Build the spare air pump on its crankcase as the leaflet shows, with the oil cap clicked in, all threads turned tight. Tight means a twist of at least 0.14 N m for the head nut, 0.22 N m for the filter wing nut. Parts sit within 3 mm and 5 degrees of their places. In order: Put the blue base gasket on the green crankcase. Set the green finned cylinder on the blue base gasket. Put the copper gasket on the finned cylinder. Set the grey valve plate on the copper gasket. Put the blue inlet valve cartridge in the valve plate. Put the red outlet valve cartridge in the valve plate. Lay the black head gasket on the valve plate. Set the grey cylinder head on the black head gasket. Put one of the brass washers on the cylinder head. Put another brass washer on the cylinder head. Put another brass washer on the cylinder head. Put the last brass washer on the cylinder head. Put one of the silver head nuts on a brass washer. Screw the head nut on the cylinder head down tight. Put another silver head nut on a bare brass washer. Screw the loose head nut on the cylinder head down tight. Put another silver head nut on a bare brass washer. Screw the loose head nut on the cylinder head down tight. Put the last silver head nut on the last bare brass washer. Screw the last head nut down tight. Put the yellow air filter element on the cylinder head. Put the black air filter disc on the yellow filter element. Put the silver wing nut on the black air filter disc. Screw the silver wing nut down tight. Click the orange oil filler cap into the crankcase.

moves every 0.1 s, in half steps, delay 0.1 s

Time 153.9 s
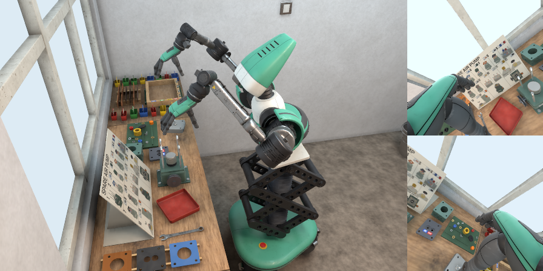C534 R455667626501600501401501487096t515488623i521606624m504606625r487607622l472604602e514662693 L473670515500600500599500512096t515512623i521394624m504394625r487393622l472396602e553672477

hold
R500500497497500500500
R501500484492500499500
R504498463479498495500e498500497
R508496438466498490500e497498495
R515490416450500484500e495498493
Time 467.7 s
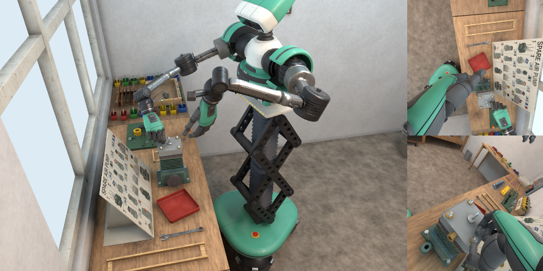C534 R444717560500600499553499415009t517529606i518564607m507543574r490540565l479539559e473663648 L481652502437541566476409534010t569412587i529391620m505384627r482390621l459407604e584639495

Rr500500501
R500500503500500500500
hold
Rt500504500i500496500
R500500500500502500500t500505500
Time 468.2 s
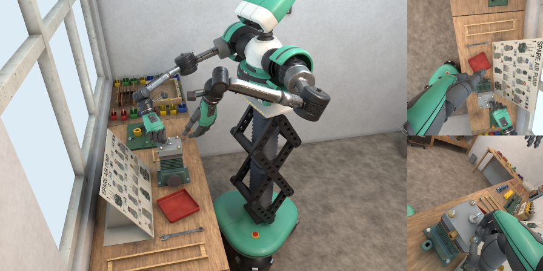C534 R444717560500600500554500416009t517529606i518564607m507543574r490540566l479539560e473663648 L481652502437541565476409534010t569412587i529391620m505384627r482390621l459407604e584639495

R500498500500504500500i500495500
R500498500500506500500t500498500i500495500
R500498500500514500500i500495500
R500500500500532500500i500495500
R498500501500548500500t500500499i500499499
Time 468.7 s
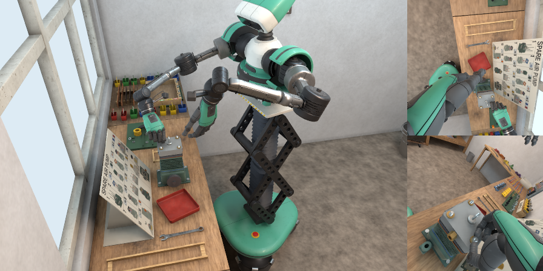C534 R444717560500600500549500413005t517531607i518558608m507543574r490540566l479539560e473663649 L481652502437541566476409534010t569412587i529391620m505384627r482390621l459407604e584639495

R498500504500560500500t501509496i502493496m500500499r500501498l500500499
R496500505500568500500t502516492i503487491m500500497r500500497l500500497e487486558
R498498504500572500500t503519490i504482487l501500497
R500498503500572500500t502518490m500500497r500500497
R501498502500572500500t501518490i505480486m500500497r500500497l501501498
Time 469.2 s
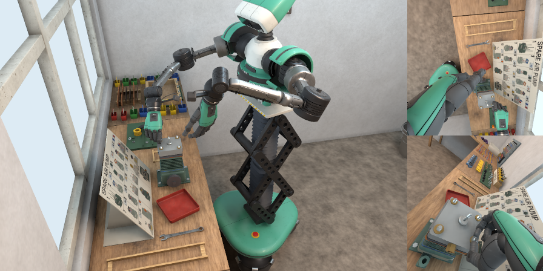C534 R443717560500600500496500400002t519534606i518557608m507543571r490540563l479539557e470662663 L481652502437541566476409534010t569412587i529391620m505384627r482390621l459407604e584639495

R501498502500572500500m500500497l501500498
R501500502501572502500m500500497r500500497l500500498
R501500502501572502500m500500497l500500498
R501500502500572500500
R501500502500572500500m500500497r500501497l500501498e505504462
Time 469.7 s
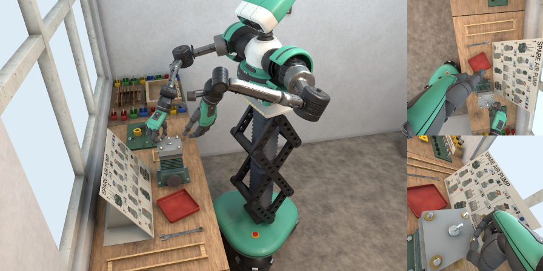C534 R443717561500600500436500423001t519534606i518557609m507543567r490540560l479540554e469660664 L481652502437541566476409534010t569412587i529391620m505384627r482390621l459407604e584639495

R503500500502572499500
R503500500503572500500
R503500500503572500500m500501499r500501499l500501499
R503500500503566500500e518504441
R503500500502550499500
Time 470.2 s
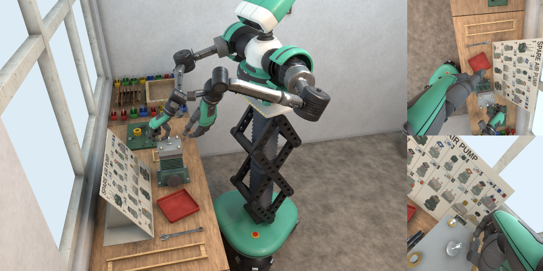C534 R444717561500600500401500485002t519534606i518557609m507544564r490541557l478541552e472662649 L481652502437541565476409534010t569412587i529391620m505384627r482390621l459407604e584639495

R502500499502530499500m500501499r499501499l500501499
hold
hold
hold
R502500499500498500500t500516491i504482487r500501500
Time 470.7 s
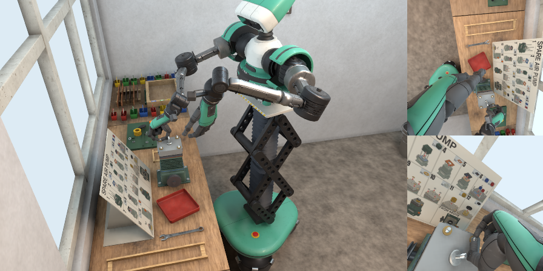C534 R444717561500600500400500503002t519534606i518557609m507545563r490542556l478542551e474662646 L481652502437541565476409534010t569412587i529391620m505384627r482390621l459407604e584639495

R502500499500486500500t500508496i502491495
R499500498500446500500t500499500i500500501r500499500
R498500497503406500500i500501500r500499500e477488572
R499502498501388502500t500498500i499502500
R500502500500386500500t500497500i500503499e486486571
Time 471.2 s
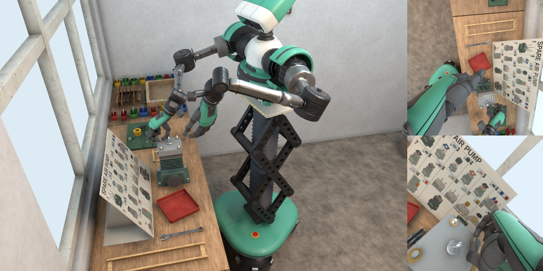C534 R444717561500600501410500457004t519533606i518558609m507545563r490542556l478542551e471661655 L481652502437541566476409534010t569412587i529391620m505384627r482390621l459407604e584639495

R500500500499398498500t500495501i499504499e490478548
R497498500497410500500t499495500i499507499m500499505r500499502l501498503
R499500498498416501500t499499500i499505500m500499506r500499506l501497505
R499498498500418500500i500502500m500500506r500499505l500499503
R499498498499420498500m499500506l501498503
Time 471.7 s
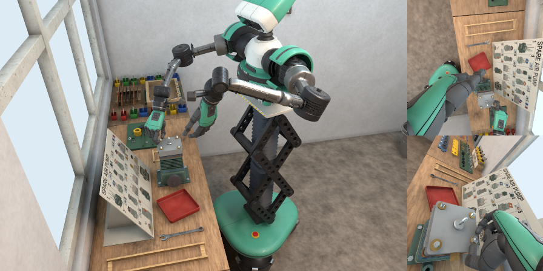C534 R443717560499600501483501402012t518528607i517566608m507544568r490540561l478540555e469659664 L481652502437541565476409534010t569412587i529391620m505384627r482390621l459407604e584639495

R500500500499416498500m499500505r500501504l501499504
R502502499500410500500m500499504
R503500498500408500500m500500502
R504500499497438500500r500500502l500500501
R504498499497476500500m500500501l500500501
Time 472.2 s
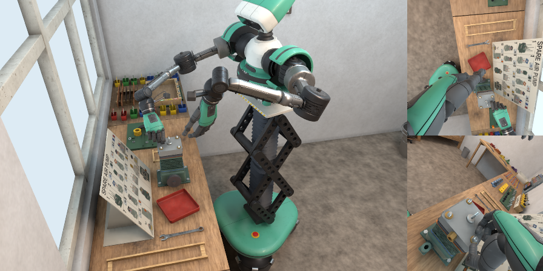C534 R444717560500600499553499415010t518529607i518565608m506544574r490541565l479539559e473662648 L481652502437541565476409534010t569412587i529391620m505384627r482390621l459407604e584639495

Rr500499501
hold
hold
hold
R499500498t500505500i501495500
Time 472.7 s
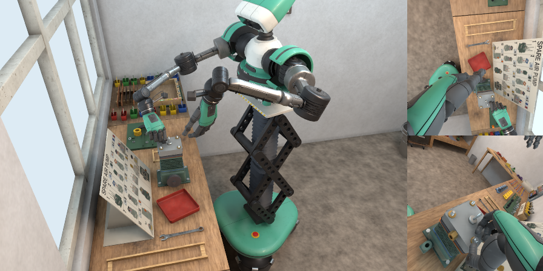C534 R444717560500600499554499416010t518529607i518565608m506543574r490540566l479539560e473662648 L481652502437541565476409534010t569412587i529391620m505384627r482390621l459407604e584639495

R497500500501502502500
R498500501501506502500i501495500
R501500502500512500500t500498500i500495500
R501500502500528500500i500495500e490498534
R500500500500544500500t500502498i500496498
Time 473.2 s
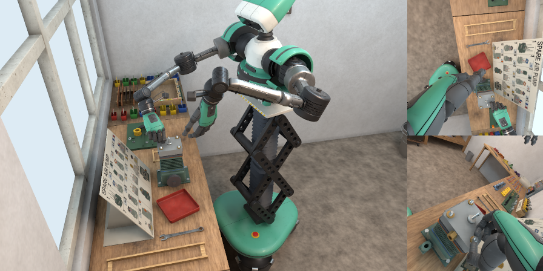C534 R444717560499600500544500410006t518531607i518559609m506543574r490540566l479539560e472662652 L481652502437541566476409534010t569412587i529391620m505384627r482390621l459407604e584639495

R497498502500558500500t501511494i502490493m500500497r500500498l500501498
R498498504500568500500t502519490i503485489r500500497l501500497
R500498503500572500500t502519489i504482487m500500497l501500497e487476548
R500498500500572500500t502520488i504480486m500500497r500500497l501501497
R500498500500572500500m500500497r500500497l501501497
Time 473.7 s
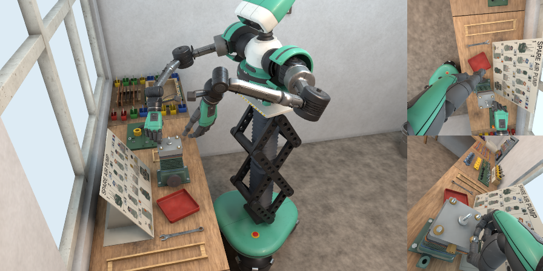C534 R443718560499600501486501401005t518532607i519559609m506544571r490540563l479539556e469658664 L481652502437541566476409534010t569412587i529391620m505384627r482390621l459407604e584639495

R500498500499572498500m500500497
R501498502499572498500m500500497r500500497l500500498
R501498502500572500500
R500498500498574501500t502520488m500500497r500501497l500500498
R500498500500574500500e505502465
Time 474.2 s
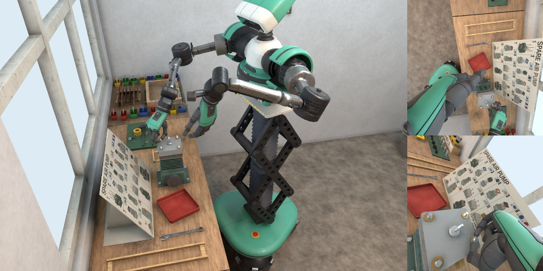C534 R444718561500600500433500426004t517532607i518559609m506544567r490540559l479540553e468656664 L481652502437541566476409534010t569412587i529391620m505384627r482390621l459407604e584639495

R501498502500572500500m500500497l500501498
R501500502500572500500
R501500502502572499500t503519488i504480486m500501498r499501499e513504442
R501500502502570499500l500501499
R501500502502554499500r500501499
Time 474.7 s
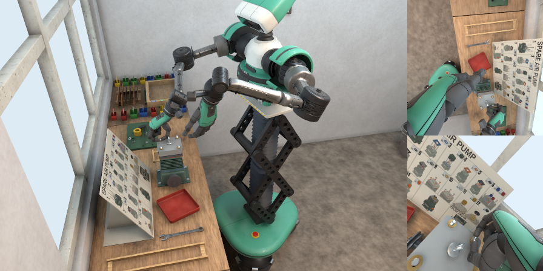C534 R444717561500600500401500488003t516533607i519558608m506544563r490542557l478541551e471658649 L481652502437541565476409534010t569412587i529391620m505384627r482390621l459407604e584639495

R501500502500534500500i504480487m500501500r500502499
hold
R501500502502504499500
hold
R501500502500500500500
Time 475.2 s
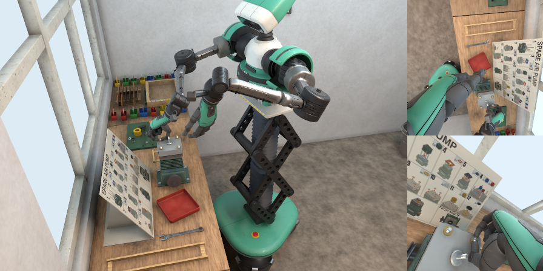C534 R444717561500600501400500504003t515533607i518558609m506545563r490543556l478542550e473659645 L481652502437541566476409534010t569412587i529391620m505384627r482390621l459407604e584639495

hold
hold
R501500502500496500500t504515491i503485490
R501500502500488500500t501505497i501494497
R500500500500460500500t500499500i499500500
R499500498500434500500t499498500i499501500e483488556
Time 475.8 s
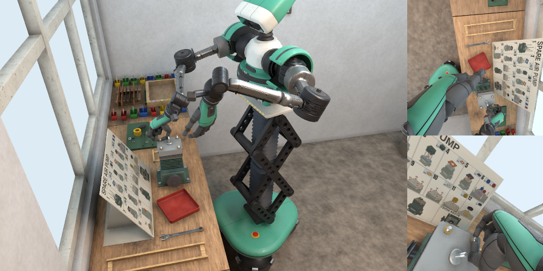C534 R444717561500600500400500496003t516533607i519558609m506545563r490543556l478542550e472658646 L481652502437541566476409534010t569412587i529391620m505384627r482390621l459407604e584639495

R500500500500420500500t499497500i500502500
R498498501500422500500t500497500i500502500
R498498501498450501500t500496500i499507499m500499502r500499501l500499501
R499498498t501498500i499505499m500499505r500499502l501497503
Rt501500500m500500506r500498506l500499504
